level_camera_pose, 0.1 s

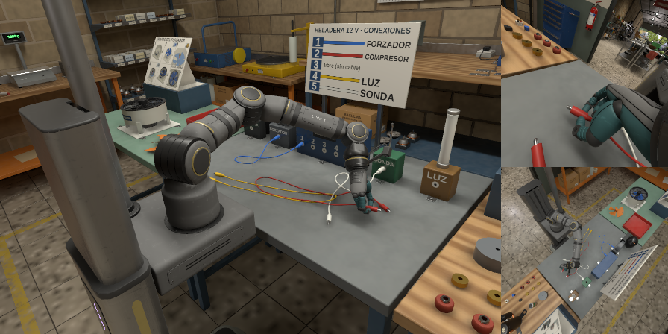R 276 545 747, 33 92 -20, -55 2 -84, 3, tips 15 27 90, 15 48 92, 6 36 55. Base. Camera 573, -4 46 89, 100 9 0
R569636437533592480445502416003t500500500i500500500m500500500 B500500500

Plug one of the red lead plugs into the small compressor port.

R564632450535593490463504407000t501506498i501494497m500501499
